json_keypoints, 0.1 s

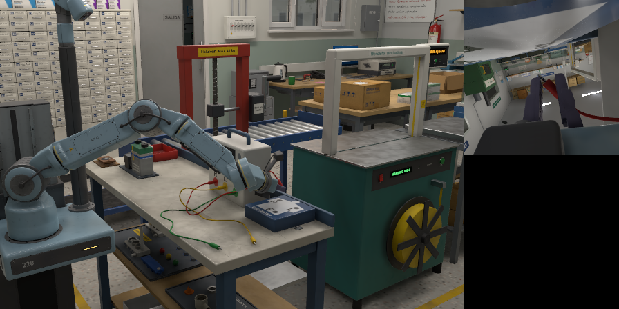R 445 663 87, -16 89 -43, -99 -17 1, 17. Base. Camera 1550 -263 587, -80 54 -26, 56 83 0
{"arm": {"points": [463.9, 556.5, 139.4, 463.2, 666.2, 87.4, 427.0, 659.9, 87.6]}, "base": [0.0, 0.0, 0.000]}

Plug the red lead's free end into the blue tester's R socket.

{"arm": {"points": [460.6, 557.1, 147.0, 459.7, 666.6, 94.7, 423.7, 660.3, 95.0]}}
